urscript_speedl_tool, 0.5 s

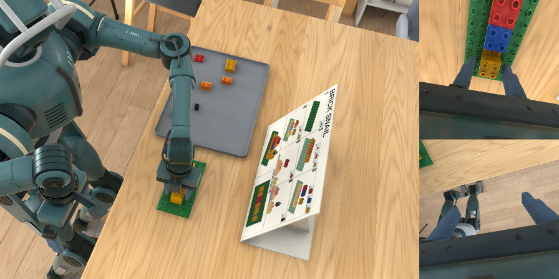R -206 915 439, 0 100 0, -28 0 -96, 110. L 9 1199 675, 0 100 0, 96 0 -26, 47. Base. Camera 1241, 7 81 58, 100 -8 0

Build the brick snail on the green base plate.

speedl(in_tool([0.000, 0.000, 0.000, 0.00, 0.00, 0.00]), a=5) # right
rq_move(0) # right
speedl(in_tool([0.041, 0.002, -0.093, 0.00, 0.00, 0.00]), a=5) # left
rq_move(145) # left
set_base([0.000, 0.000, 0.000])
